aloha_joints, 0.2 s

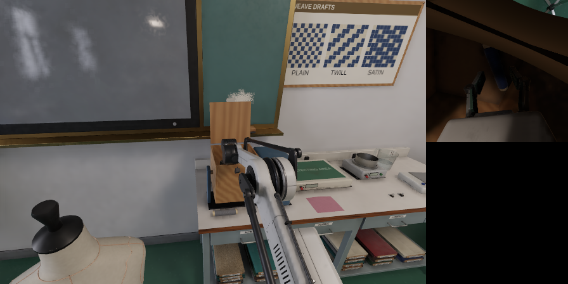R joints 0 69 108 1 91 150, 938 9 146, -1 2 -100, -50 87 2, 58. Torso joints 438. Base. Camera 72 189 800, 91 -10 -40, -11 -99 0
[-0.005, 1.208, 1.884, 0.019, 1.580, 2.626, 0.46, 0.438, 0.000, 0.000, 0.000]

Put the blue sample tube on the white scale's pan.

[-0.006, 1.225, 1.907, 0.019, 1.580, 2.627, 0.46, 0.438, 0.000, 0.000, 0.000]
